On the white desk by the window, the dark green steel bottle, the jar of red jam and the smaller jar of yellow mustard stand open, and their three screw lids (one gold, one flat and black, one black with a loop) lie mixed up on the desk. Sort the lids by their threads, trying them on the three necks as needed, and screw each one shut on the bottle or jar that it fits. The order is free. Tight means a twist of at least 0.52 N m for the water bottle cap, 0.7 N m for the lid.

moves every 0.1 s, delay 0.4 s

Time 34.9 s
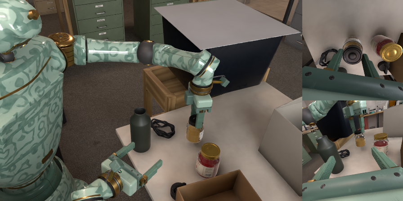C538 R498646376564510576577500436095e405657294 L539646412500600500521500402050e499610468

R531508530499500500500 L486492497499452500500
R523506522 L490494499499465500500
R510502510 L496497500500484500500
hold
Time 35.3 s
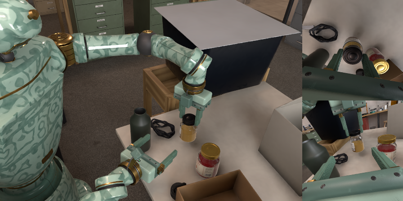C538 R511649389563510577577500436095e417660305 L533644410500600500583500444050e499602472

L499498499
hold
hold
R516502521
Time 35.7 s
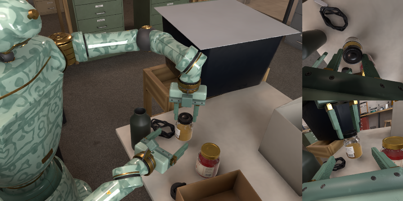C538 R519651396563511577577500436095e426659315 L530642410500600500598500482050e498598474

R532505541
R533505543
R524504532500501500460
R513501517500501500460
R504500506500500500460
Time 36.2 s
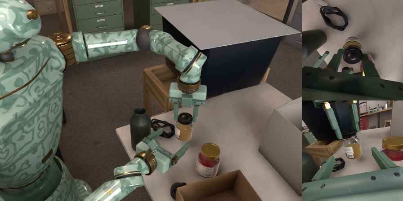C538 R520652397564511576577500436095e428658318 L530642410500600500598500482050e499598474

R500499501500500500460
R500499500500500500490 L499499499499504500500
R500499501500500500490 L499499500500522500500
R500499501500500500490 L499499500500542500500
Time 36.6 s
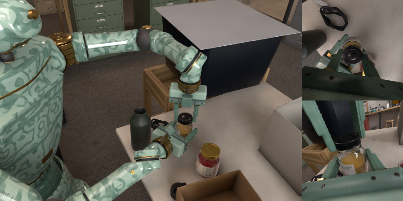C538 R534654413564511576577500436058e438654332 L530642410500600500598500481050e499598474

L498499499500551500500
L498499499500553500500
L499499499500553500500
L499499500500553500500e500518495
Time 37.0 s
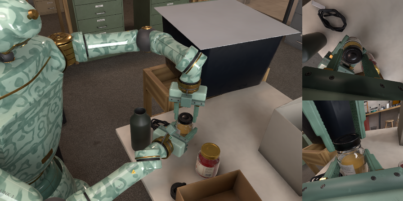C538 R534654413564510577577500436058e438654333 L530642410501600500595500467050e499599473

L499499500500553500500
L499499499500553500500e500510496
L499499499500553499500e500503500
L499499499500552499500e500500501
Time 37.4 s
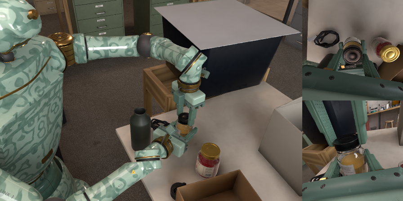C538 R534654413564510576577500436058e438654333 L530642410500600500543500410050e499605472

L499499500500553500500e500502500
L499499500500553500500e500501500
L499499499500553499500e500501500
L498498499500554499500e500501500
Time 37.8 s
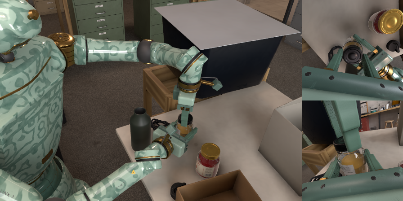C538 R534654413564510576577500436058e438654333 L530643410500600500464500407050e499610471

L498499499500554500500
L498499500500552500500
R497499502 L498499500500535501500
L498499500500514501500
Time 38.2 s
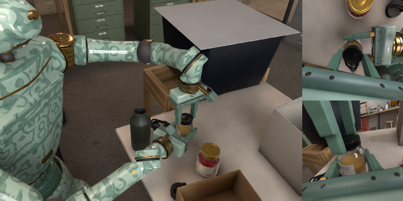C538 R534654413565510576576499435058e438655333 L530643410500600500409500460050e499610471

hold
hold
R497498502500497501528
hold
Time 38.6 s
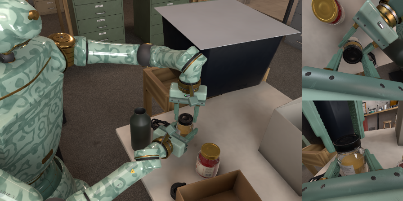C538 R534654413565510575575500434059e438655333 L531643410501600500403501522050e499613469

hold
hold
R497498498
R487497484 L500499500500498499500
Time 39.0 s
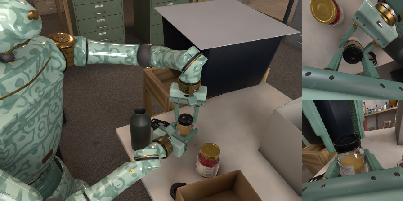C538 R534654413566510575575500434073e438655333 L530643410500600500403500525049e499614469

R475495469 L504500501500494499500
R468494461500499500500 L519507504500484500500
R466495459500497500505 L536515508500475500500
R467498459500494500500 L543519511500470500500
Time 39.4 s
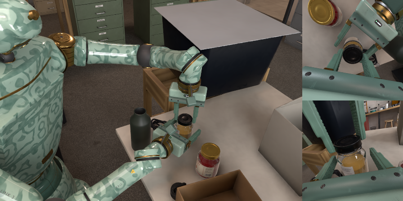C538 R533654413564510576577500436087e438655332 L530643410500600500404500527049e499614469

R467499461501492499505 L544519512500469500500
R462501468501489499500 L544517514500470499500
R457503478501488499505 L540516515500472499500
R456504498501489499500 L524512510500483499500
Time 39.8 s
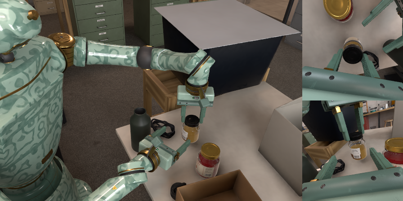C538 R523652400563511577577500436087e427658315 L536645411500600500401500510049e499615466

R457505516500489499504 L508508504500494498500
R459506526500490500500 L501506502
R464505527501491500500 L500504501
R478503517
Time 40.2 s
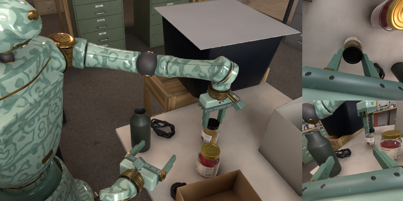C538 R507652384553510584585500447102e415658301 L556654416499600500406499465049e499615456

hold
hold
hold
hold
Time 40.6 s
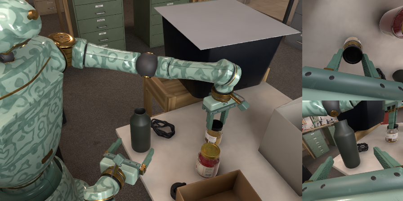C538 R487655393538509592592500461106e409661300 L560658418501600499410500456049e499616455

L499503500500500500528
hold
hold
hold
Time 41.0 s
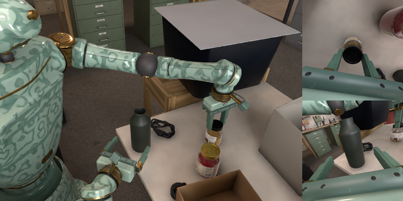C538 R485655394537509592593500463106e408661301 L560658418501600500410500456049e499616455

L500495499
L501478495
L500460488
L490458475501501500500
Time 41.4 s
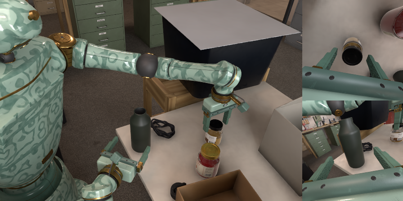C538 R486656394537509592593500463106e408661301 L560659418500600500410500456077e499617455

L479467464501502500500
L472480458500503500500
L468489456500503500500
L466494455500503501500
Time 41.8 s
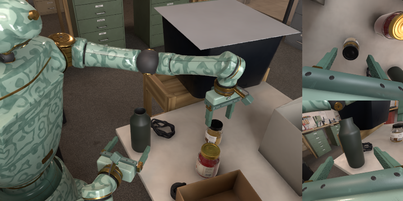C538 R486655394537509592593500463106e408661301 L560647414500600500410500456077e500611452

L465497454500503501497
L465500455500503500500
L466504455499503500500
L469515458499503501500
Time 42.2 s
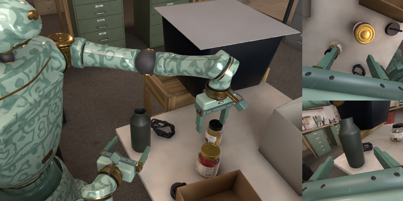C538 R486656394537509592593500463106e408661301 L547640395501600500408501460077e499607445

L472527463500503501500
L477538469500503500500
L482541476499503500500e490524486
L490526487499502500500
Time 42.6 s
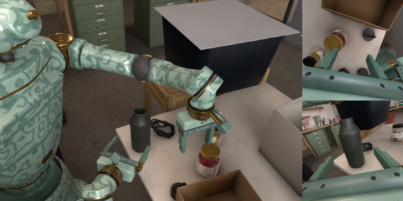C538 R485655394537509592593500463106e408661301 L534640378501600500407501464074e497607435

L496508496
L499500500
hold
hold
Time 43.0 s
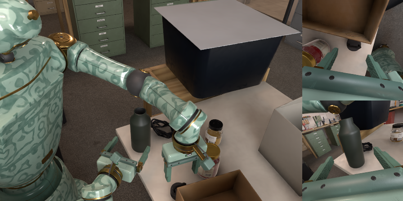C538 R486655394537509592593500463106e408661301 L523656364500600501405500468074e492616426

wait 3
L500499501
hold
L500499500
hold
L499499500e502496502
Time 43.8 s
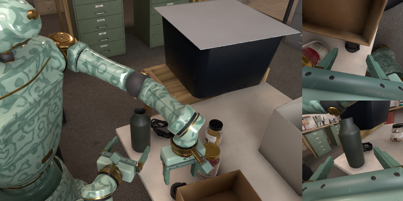C538 R485655394537509592593500463106e408661301 L522658363500600500405500468074e491617426

Le505488505
Le506483506
R499499500 Le505481505
Le504481505
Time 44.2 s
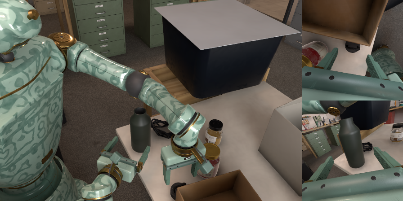C538 R485655394537509592593500463106e408661301 L522658362500600500405500468074e491617426

Le503480503
Le502485502
hold
hold
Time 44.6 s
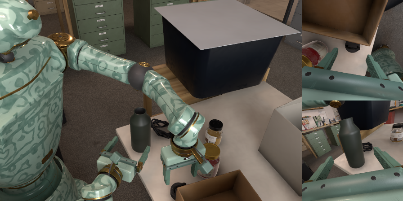C538 R485655394537509592593500463106e408661301 L523657363500600500405500468074e494611428

R501500505 L500504500
R509502526 L500525500
R518504548 L500545500
R519504550499499500500 L501543501
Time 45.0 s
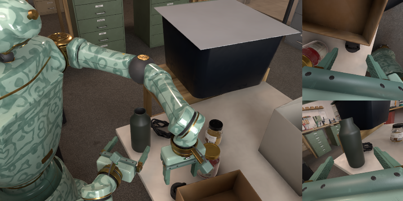C538 R485655394537509592593500463106e408661301 L523657363500600500405500468074e494605429

R515503541499500500460 L500530500500500500460
R507501522500500500460 L499514500500500500460
R502500507500500500460 L499504500500500499460
R500500501500500500460 L500500500500500499490
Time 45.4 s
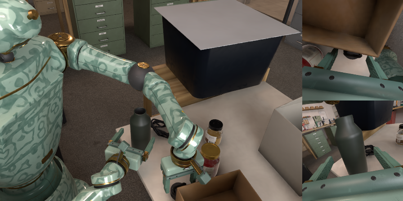C538 R490657405537508593593500463106e415662308 L523668363500600500405500468074e494611429

R500500500500501500490 L499500500500500500490
R500500500500501500490 L499500500500500500490
R499500500500500500490
hold
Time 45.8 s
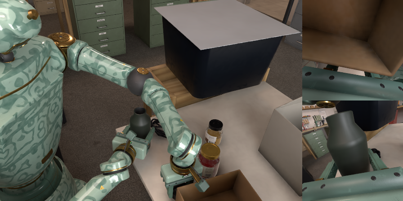C538 R494657416536509593593500464070e422663317 L523676363500600500405500468051e493616428

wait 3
L498476506e507484511
L496453512500497500500e512471519
L495452514500483500500e509469519
R500500500 L495464512500467501500e506473514
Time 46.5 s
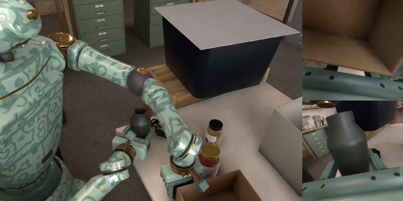C538 R494657416537509593593500463070e422663317 L523676363500600500405500468051e493616428

L496472511500456501500e504474513
L497475512500451500500e503473513
L496476512500451500500e501471513
L496476512500450501500
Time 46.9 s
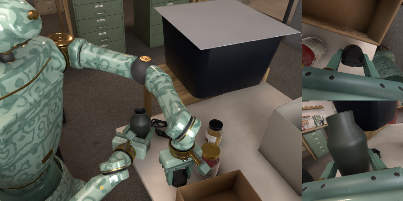C538 R494657416537509593593500463070e422663317 L522664366501600500407501463051e496607434

L496476511500450501500
L497477511500450500500
L496478512500451500500
L495479513500450500500
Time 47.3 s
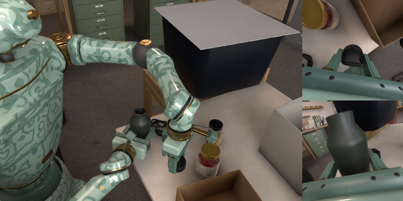C538 R494657416536509593593500463070e422663317 L520651371501600500459500409051e498595440

L495481514500451500500e492469512
L494483515500451500500
L493484516500450500500
L492486517499450500500
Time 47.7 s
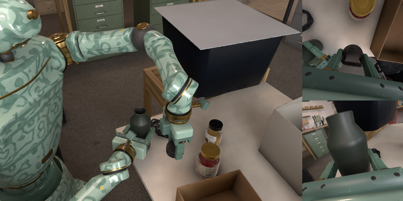C538 R494657416536509593593500463070e422663317 L519641376500600500534500406051e497583445

L492488519499451501500
L491490519500451501500e492484517
L490492520500450500500e494489519
L489494521500450500500e495492520
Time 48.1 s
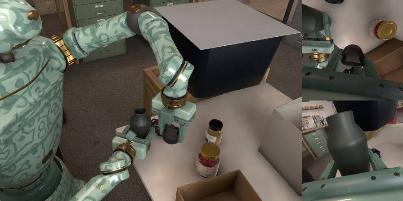C538 R494657416536509593593500463070e422663317 L516634382501600500585500447051e493570451

L489495522500451501500e495494522
L489497522500451501500e496498524
L488497522500451500500e497501525
L488496523500450500500e494498524
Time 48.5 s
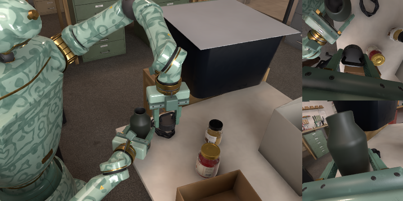C538 R494657416536509593593500463070e422663317 L513629390500600500598500520051e489562459

L488496523500450500500e493498523
L488497522500451500500e494501523
L489497522500451500500e494502523
L488496523500450500500e493503525
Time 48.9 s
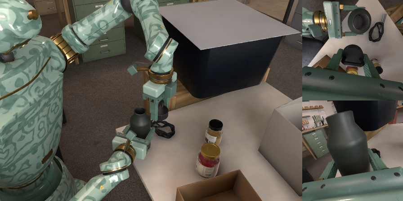C538 R494657416536509593593500463070e422663317 L507627401500600500549500587051e488561470

L488496523500450500500
L489497521499453500500
L493498512500472500500e491495511
L498499504500491501500
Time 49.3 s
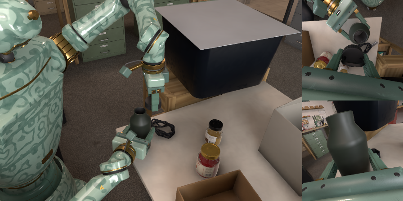C538 R494657416537509593593500463070e422663317 L503626411500600500475500597051e485561481

hold
L500499500500500500500
L498500497
L490506485
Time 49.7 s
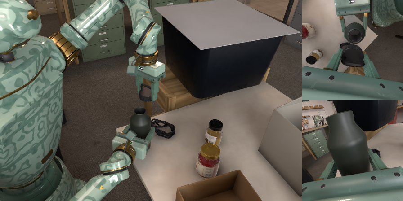C538 R494657416537509593593500463070e422663317 L498625420501600500423501564051e480558489

L482512475
L485514479
L493513490
L498510498
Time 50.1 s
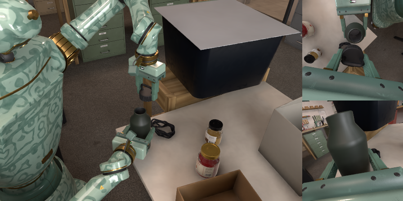C538 R494657416537509593593500463070e422663317 L498625420500600500422500562051e480559488

L499508500
L499507500
L499506500500501500500
L499503500500507500500
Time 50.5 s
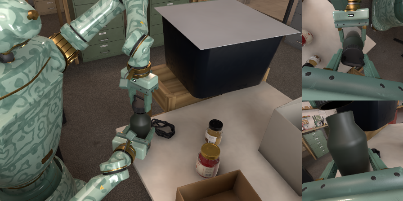C538 R494657416537509593593500463070e422663317 L493630411500600500422500563051e483558481

L499501501500513500500
L500501502500515500500
L502501501500513500500
L502500499500502500500
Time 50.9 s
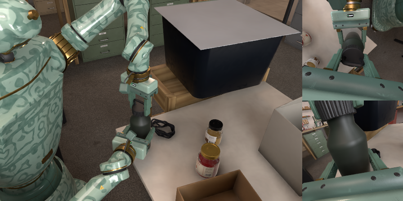C538 R494657416537509593593500463070e422663317 L492634411500600500422500563051e484559480

L500500498500491500500
L498500498500485500500
L498500499500485499500
L498500500500491499500
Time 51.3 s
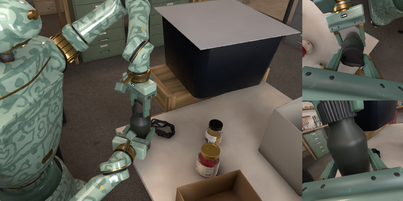C538 R494657416537509593593500463070e422663317 L492635412500600500435500576051e485562481

L499501501500497500500
L500503501
L501505500
L500503500
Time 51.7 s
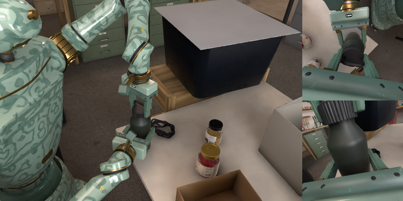C538 R494657416537508593593500463070e422663317 L493635411500600500424500565051e484560480

hold
hold
L500502500500523500500
L500502500500545500500
